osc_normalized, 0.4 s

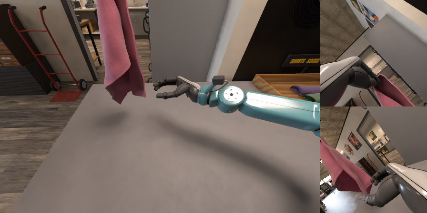R 537 5 1033, -19 97 -14, 98 19 0, 39, tips 15 20 124, 21 74 125, 5 74 125. L 559 113 1335, 71 2 -71, -71 -2 -71, 0, tips 11 -47 123, 21 -44 123, 1 -52 126. Base. Head 0 43. Camera 186 0 1284, 73 0 -68, 0 -100 0

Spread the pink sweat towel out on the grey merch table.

[0.011, 0.129, -0.020, 0.000, 0.000, 0.000, 0.58, 0.007, 0.074, -0.012, -0.006, -0.052, -0.013, 0.000, -0.021, -0.006, 0.000, 0.000, 0.000, 0.000, 0.000, 0.000, 1.00, 0.000, 0.000, 0.000, 0.000, 0.000, 0.000, 0.000, 0.000, 0.000, 0.000, 0.000, 0.000, 0.000, 0.000]
